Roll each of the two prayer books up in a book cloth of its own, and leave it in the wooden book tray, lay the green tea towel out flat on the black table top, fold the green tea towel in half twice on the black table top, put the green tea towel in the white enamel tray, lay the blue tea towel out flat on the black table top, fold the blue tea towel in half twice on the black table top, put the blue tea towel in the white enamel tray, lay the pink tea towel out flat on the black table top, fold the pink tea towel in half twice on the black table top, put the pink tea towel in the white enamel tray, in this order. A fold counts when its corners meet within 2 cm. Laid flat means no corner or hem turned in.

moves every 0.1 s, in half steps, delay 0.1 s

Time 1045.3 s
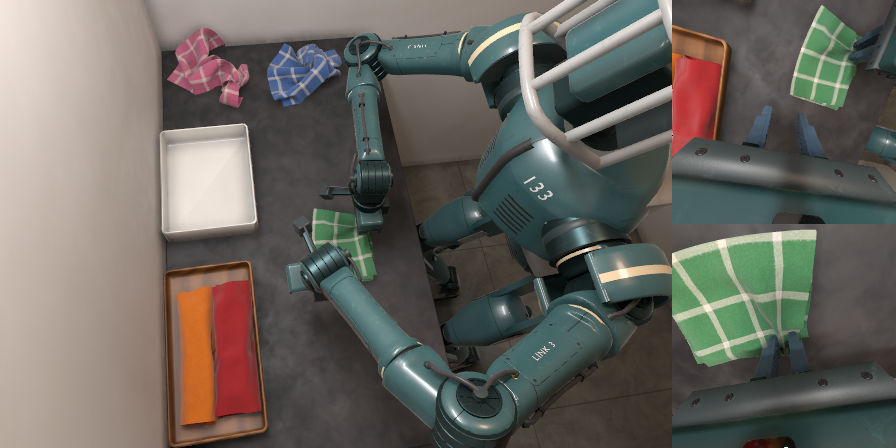C565 R530763369500600500489500599014e531714444 L506738328496597524598499518034e547653259

hold
R500508502500500498496
R500506502
R500506502
hold
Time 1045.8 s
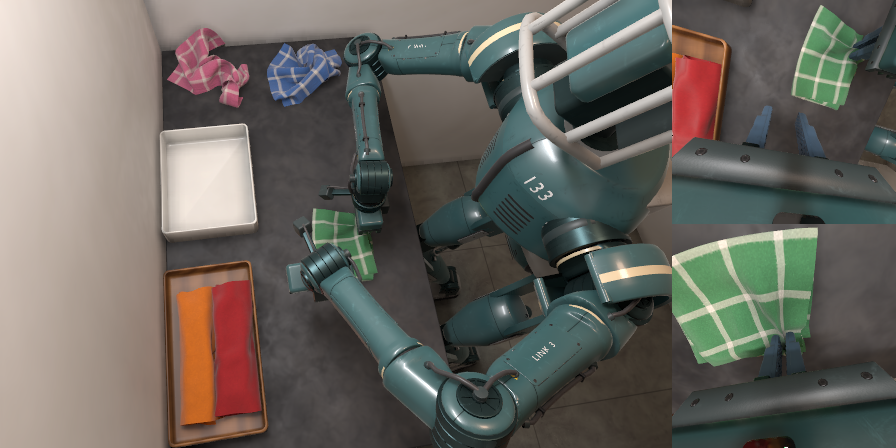C565 R530763369500600499489501599007e531714444 L506738328496597524598499518034e547653259

hold
hold
hold
hold
hold
hold
R500508502
hold
R500506502
hold
hold
hold
hold
hold
hold
hold
R500508502
hold
R500506502
hold
hold
hold
hold
hold
hold
hold
hold
R500508502
hold
R500506502
hold
hold
hold
hold
hold
hold
hold
hold
R500508502
hold
R500506502
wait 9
R500504502
R500500502
R500494502
R498488502502500502495
R498484500
R498484500
R498484500
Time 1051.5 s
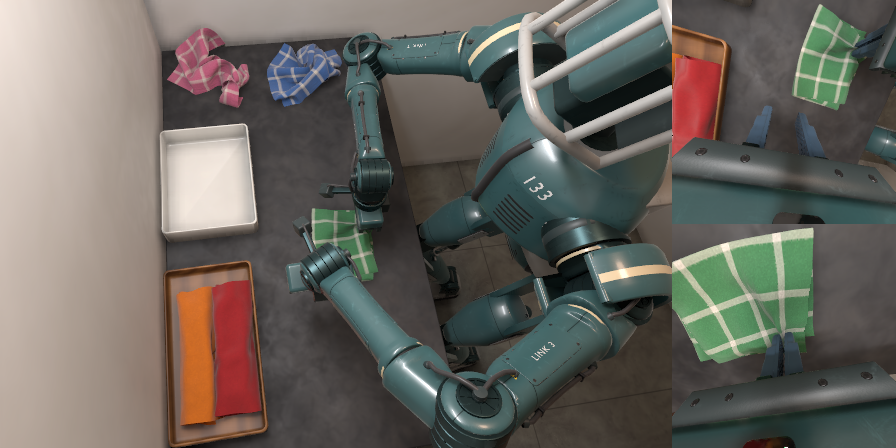C565 R529760369500600501489499599004e530713443 L506738328497597524598499518034e547653259

R498482500
R498478500498500500500
R496478501
R496476503496500501500
R494474503496500501500
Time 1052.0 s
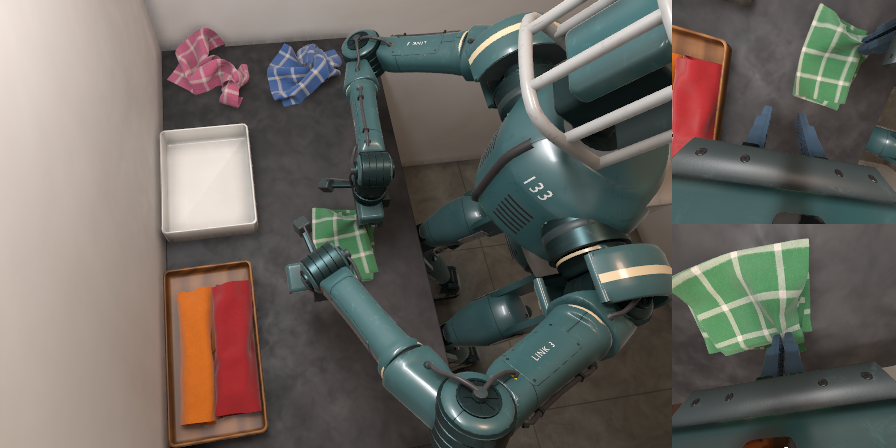C565 R529754369499600499489501599004e529710444 L506738328497597524598499518034e547653259

R494474503496500501500
R494472501496500501500
R492470501494500501500
R492470501494500499500
R492470503494500501500
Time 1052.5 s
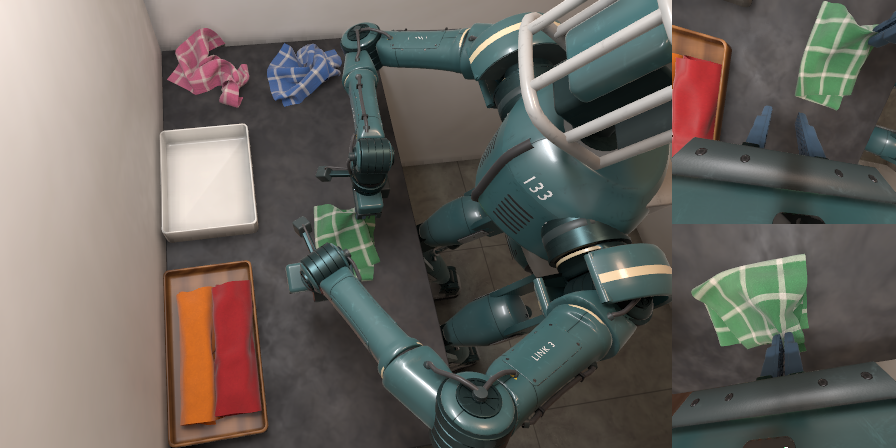C565 R527747370499600494489506599004e528707446 L506738328497597524598499518034e547653259

R492470503494500501500
R492470503494500501500
R492472501494500501500
R492472503496500501500
R492472503496500501500
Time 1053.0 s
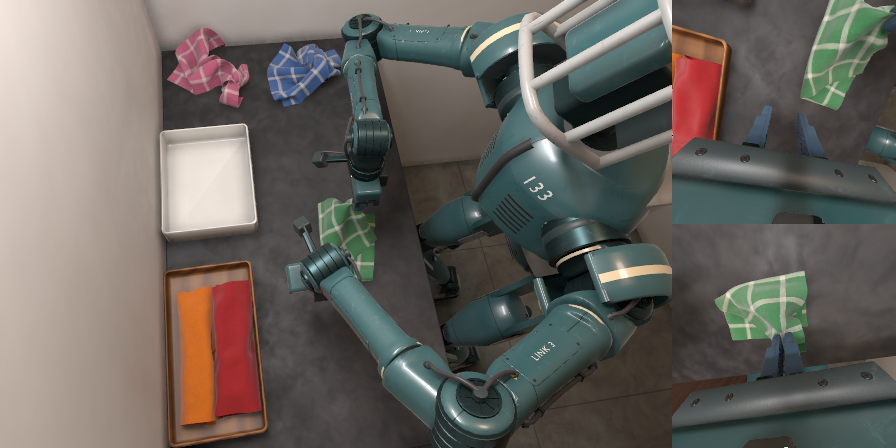C565 R525738371498599489489511599004e528704449 L506738328497597524598499518034e547653259

R494474503494500501500
R494476501494500501500
R494478501496500501500
R494480501496500501500
R494482503496500501500
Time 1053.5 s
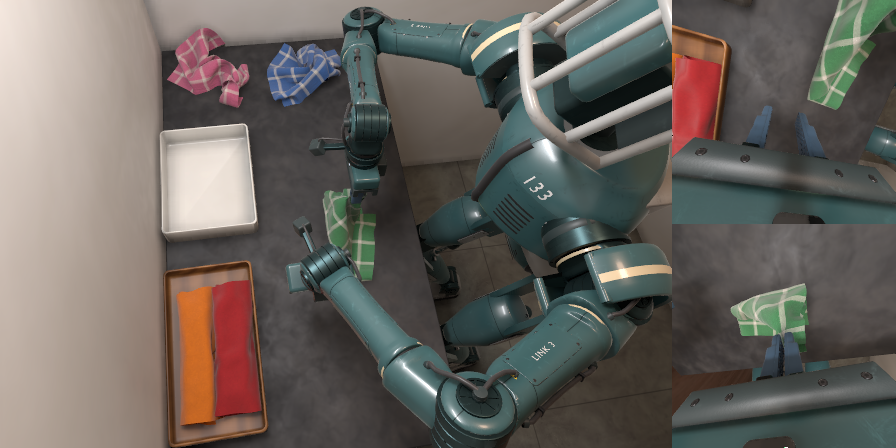C565 R523732371497599485488514598004e528701451 L506738328497597524598499518034e547653259

R496484503496500501500
R496486501
R496490501498500500500
hold
hold
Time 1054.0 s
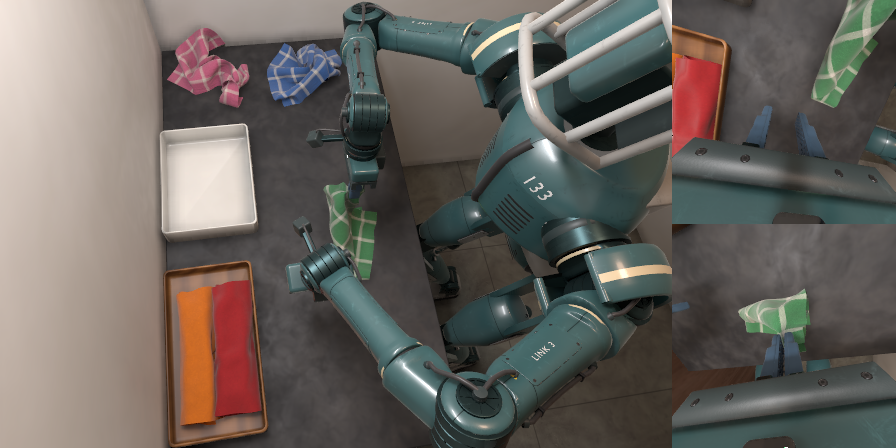C565 R522729372497598483488517598004e528700452 L506738328497597524598499518034e547653259

hold
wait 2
R498496500498500500509
R496490503
R494486503498500500509
R494486503498500500500
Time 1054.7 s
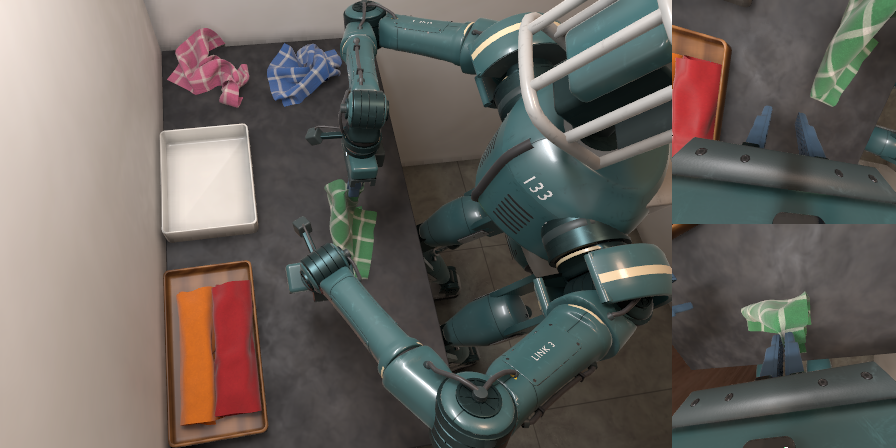C565 R522727372497598481488518598005e528699452 L506738328497597524598499518034e547653259

R493484505498500500500
R491482505496500501500
R491480505
R491478505496500501500
R491478505496500501500
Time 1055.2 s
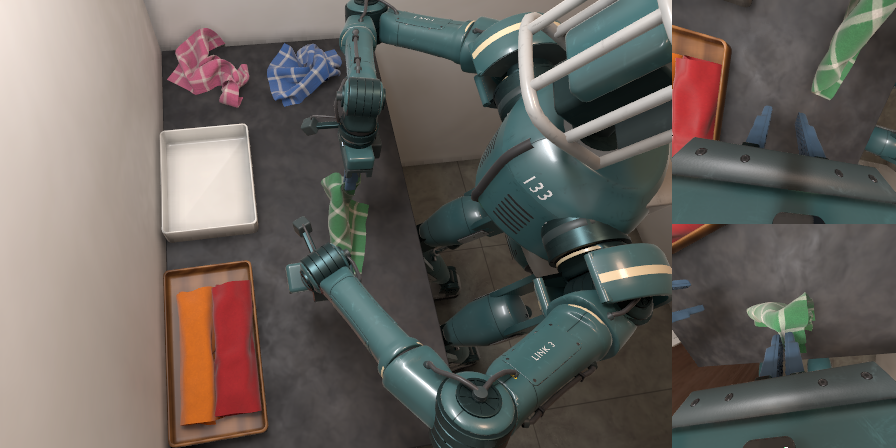C565 R519722373497598479488521597005e528697454 L506738328497597524598499518034e547653259

R489478506496500501500
R489478506496500501500
R489478506496500501500
R491478505496500501500e501484510
R491480505496500501500
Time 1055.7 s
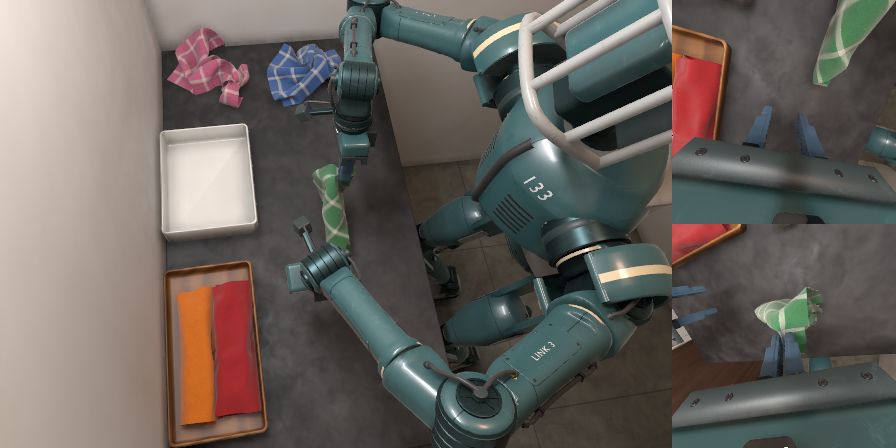C565 R517716375496597475488525596005e529694456 L506738328497597524598499518034e547653259

R491482505
R492482503498500500500
R492484503496500501500
R492488503
R494490503
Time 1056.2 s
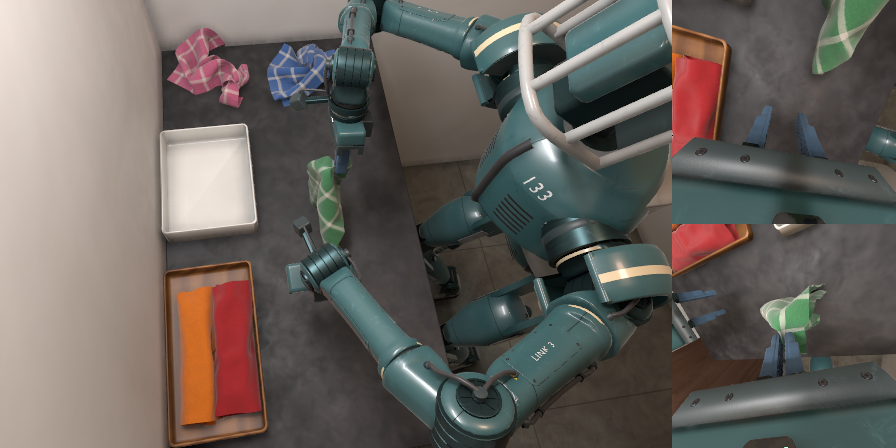C565 R514711376496596472488527595005e529692458 L506738328497597524598499518034e547653259

R496492503
R498496500498500500500
hold
hold
hold
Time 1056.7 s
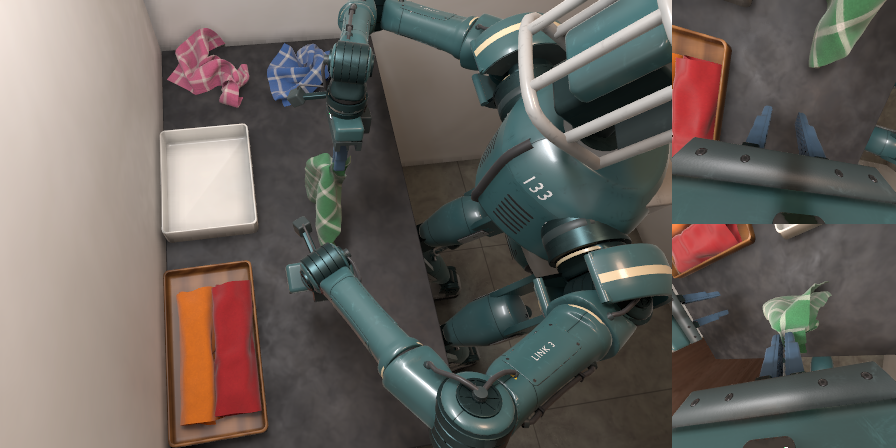C565 R514710376496596471488528595005e529692458 L506738328497597524598499518034e547653259

hold
hold
hold
hold
hold
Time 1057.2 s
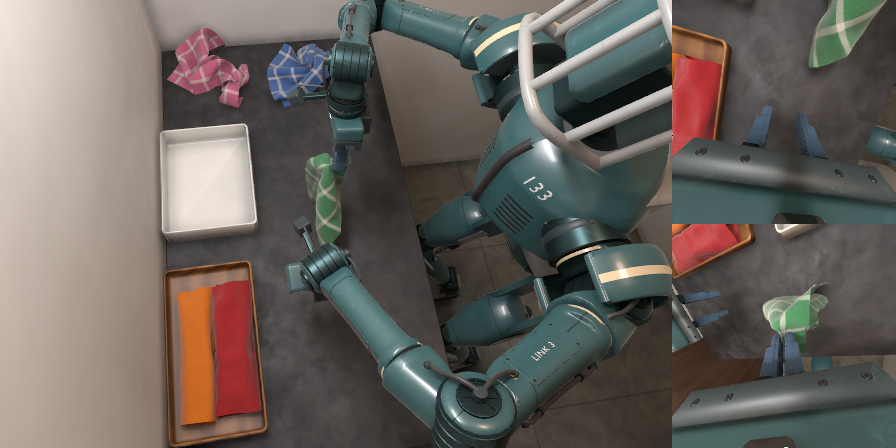C565 R514710376496596471488528595005e529692458 L506738328497597524598499518034e547653259

hold
hold
hold
hold
hold
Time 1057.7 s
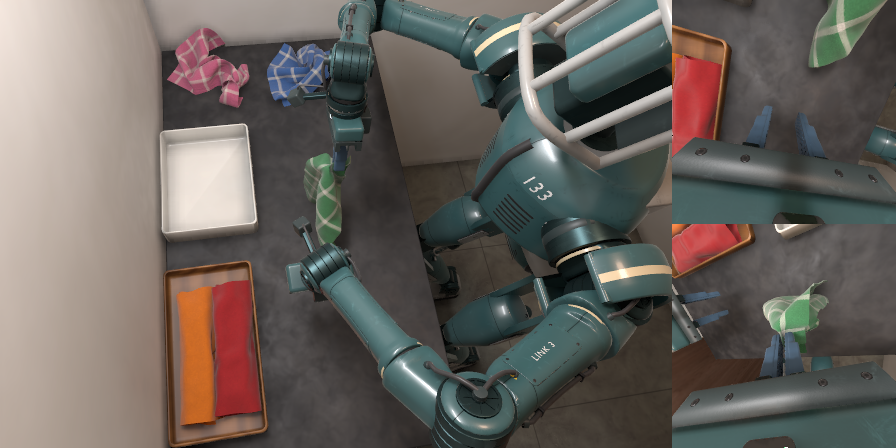C565 R514710376496596471488528595005e529692458 L506738328497597524598499518034e547653259

hold
hold
hold
hold
hold
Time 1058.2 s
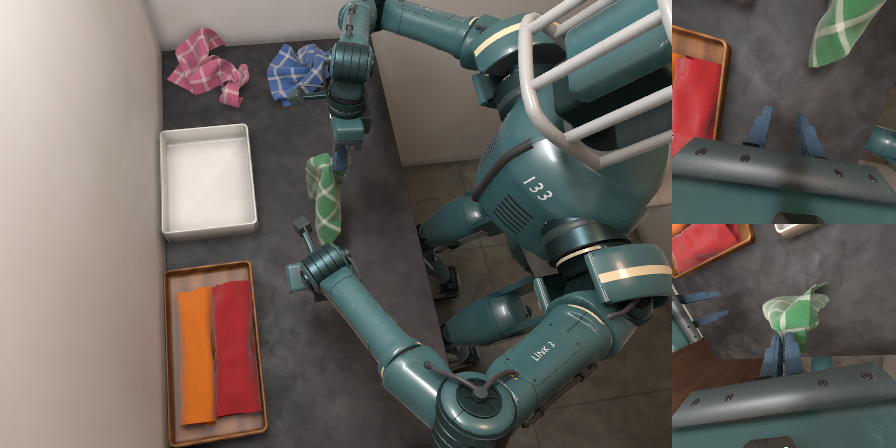C565 R514710376496596471488528595005e529692458 L506738328497597524598499518034e547653259

hold
hold
hold
hold
hold
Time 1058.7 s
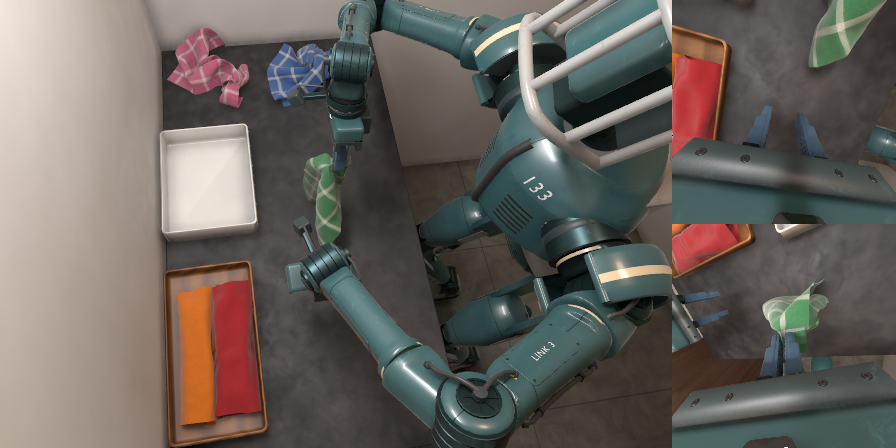C565 R514710376496596471488528595005e529692458 L506738328497597524598499518034e547653259

hold
hold
hold
hold
hold
R498492502500496500490 L500500502
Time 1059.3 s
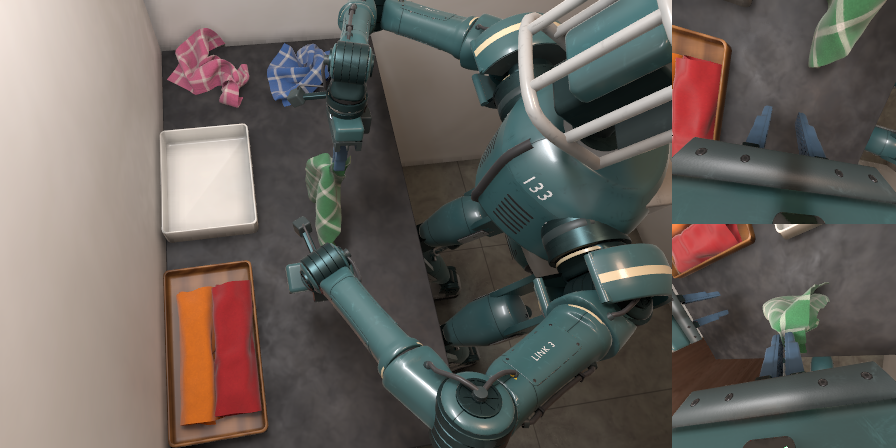C565 R514710376496596471488528595005e529692458 L506738328497597524598499518034e547653259

R495484505498492502500 L499500504502498502500
R491476507497488505500 L499500506505498503500
R489472510497486505500 L499500508506498501500
R489470512495484505500 L497500508506498501500
R487468512495482505500 L497502508506498503500
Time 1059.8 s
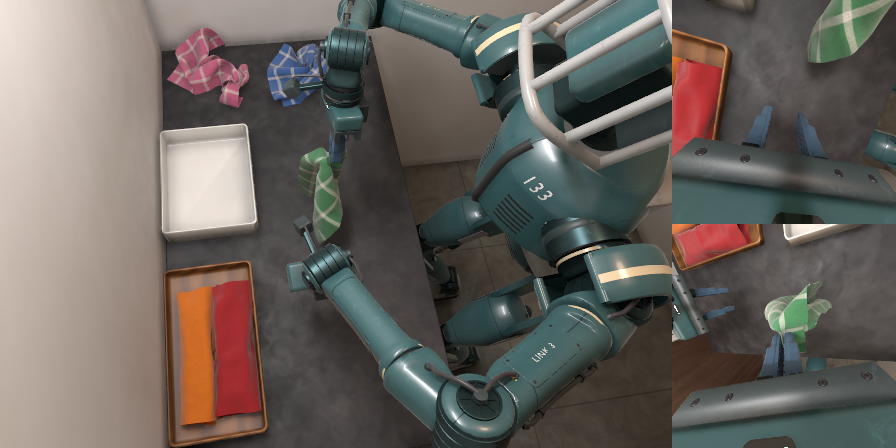C565 R512704378496595468476530592004e530689459 L505738330495596528598500520034e547654259

R486464512495480507500 L499502510506498503500
R485462510495480507500 L497500510506498503503e502498498
R486462512493480507500 L497500510508498503500e502498498
R486460512493478507500 L497500510508498503500e501502496
R484460512495476509500e501478506 L498502512508498503500
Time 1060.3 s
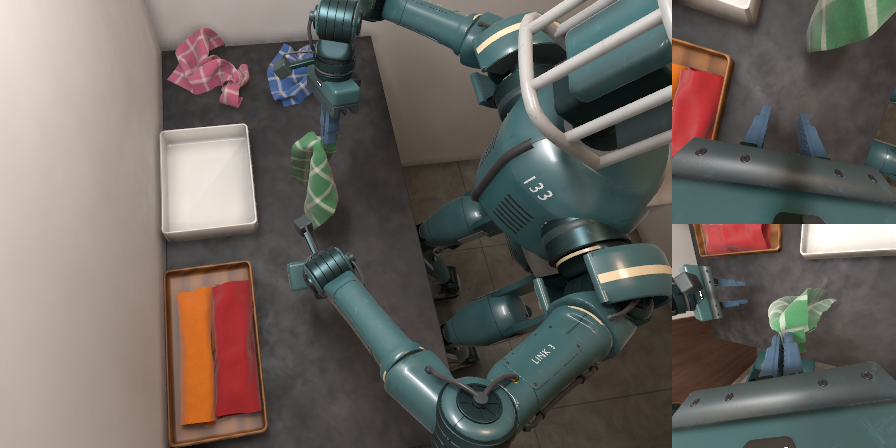C565 R508694382497592462457533584004e530686460 L505738333491594534598501522037e548654258

R484462512495476511500e503470510 L498500512509496505500
R486464512493478509500e506478511 L497500510509496505500
R487466512493478509500 L497500510508498503500
R487470510495476511500 L498502512508498503500
R487474508495476511500 L498500512508498503500
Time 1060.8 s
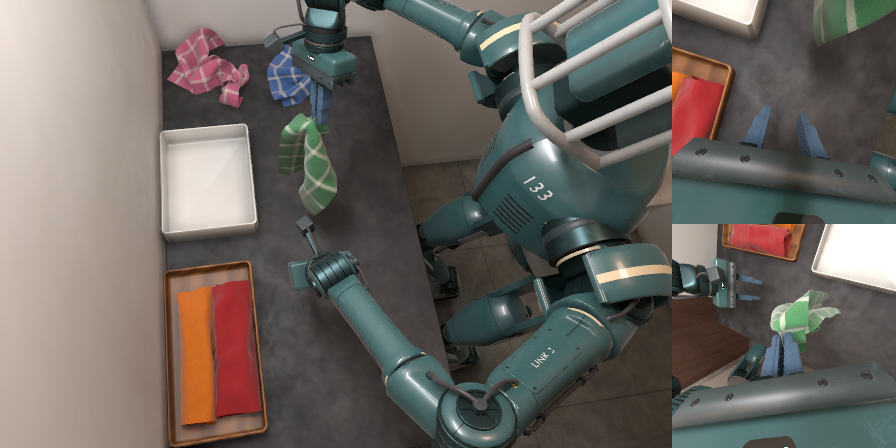C565 R504683385498590456434532568004e530681462 L504738337487590542597503525037e548656256

R489476508495478511500 L497500510508498503500
R493482505495478511500 L497500510508498503500
R495486505497478510500e503486504 L497500510508496503500
R495488505497478510500e508482511 L499500510508496503500
R493488505498478512500e505488507 L499500510506498503500
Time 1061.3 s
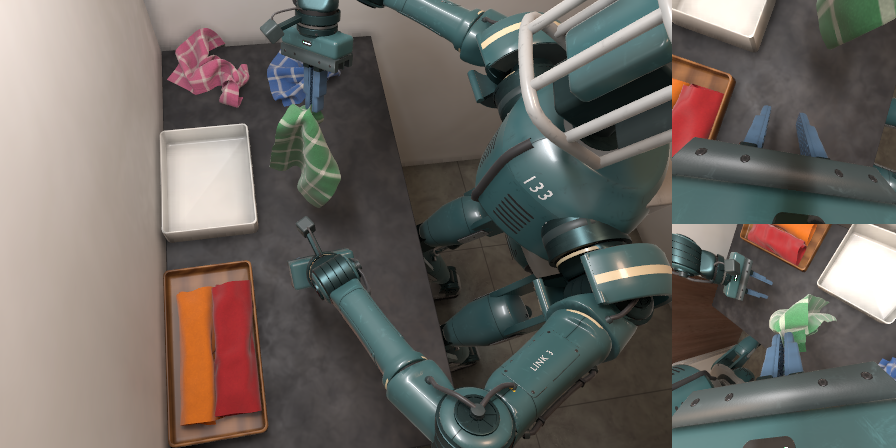C565 R502679386498588453420527554004e531678463 L503738339483586548596503528037e548658255

R494490503498476512500 L499500508506498503500
R494490503498474512500 L497500508508498503500
R494492503498474512500 L499500508508498503500
R494492503496474515500 L499498508506498503500
R495492505496474515500 L499498508506498503500
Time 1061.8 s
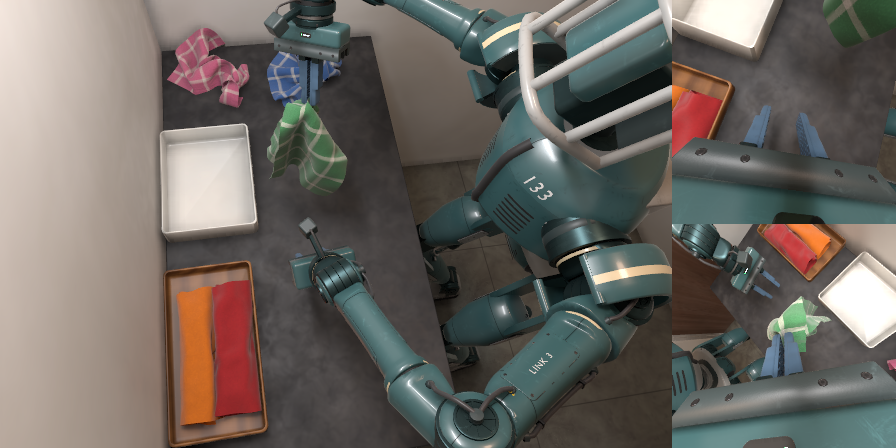C565 R500677387499587451407517532004e530678462 L503738342480582553595504530037e549659254

R495490505498474514500 L499498508508498503500
R494490503498472516500 L499496508508498503500
R494492501498472516500 L499496508506498503500
R494492503498472516500e503492504 L499496508506498503500
R494492503498472516500e508484511 L497496508508498501500
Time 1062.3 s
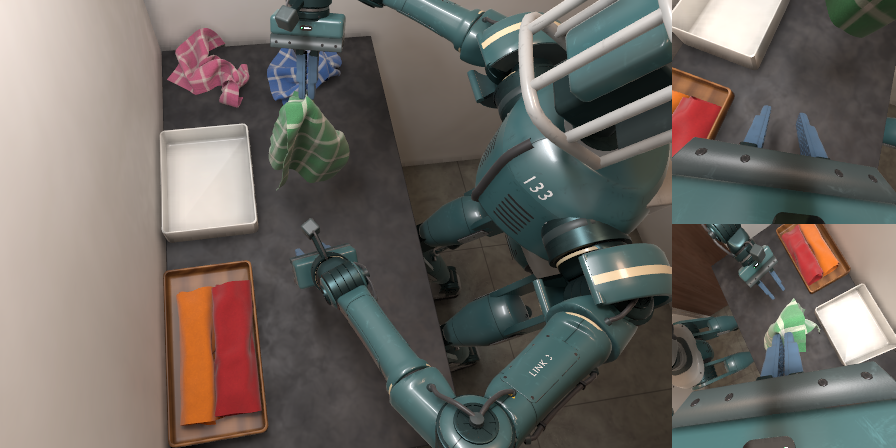C565 R499674388499586448400501504004e530678462 L502737344476577559595505532037e549660254

R497492505496470517500e507490509 L499496508508498501500
R496492503496470517500 L499496508508498503500
R494492503498472518500 L499496508506498503500
R494494503498472518500 L499498506506498501500
R496494503496470517500 L499494508508500503500
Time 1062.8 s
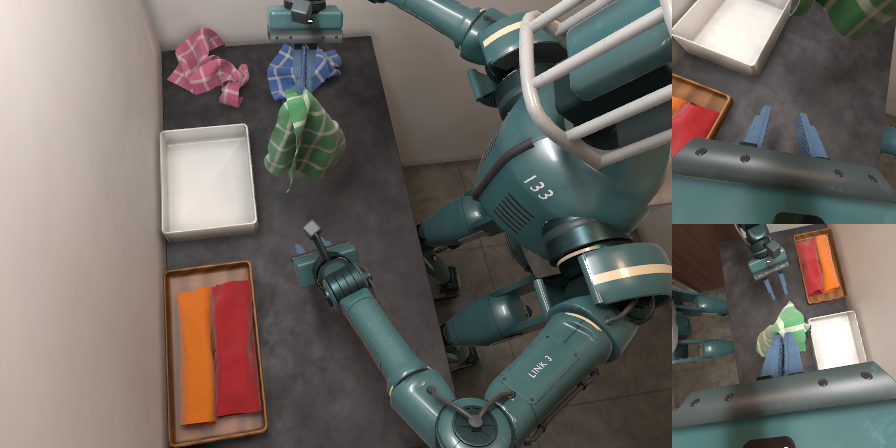C565 R497672389500585447403486479004e530677462 L502736346474573563594504534037e549661253

R496494503496470517500 L499494508508500503500
R496492501498472518500 L499494506508498503500
R496494503498472518500e500490502 L499496506508498501500
R496494503498472518500e507486509 L499496506506498501500
R496494503497472519500 L499496506506498503500
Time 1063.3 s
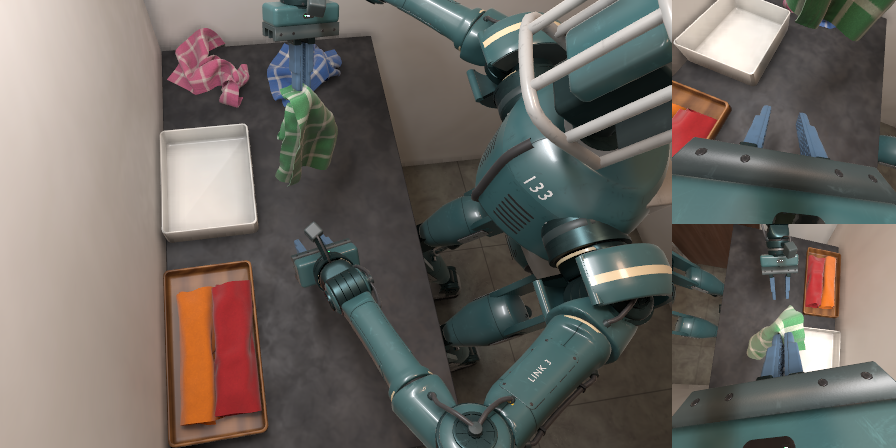C565 R496671390500583445416471455004e530676462 L502735348472568568593503536037e550663252

R498494502496472517500 L501494506508498503503
R496496503498474516500 L501496506508498503500
R496494501498474516500 L499494506508498503500
R496494503498474516500 L501492506508498503500e505518491
R498496502498476516500 L501492506510498503500e510526483
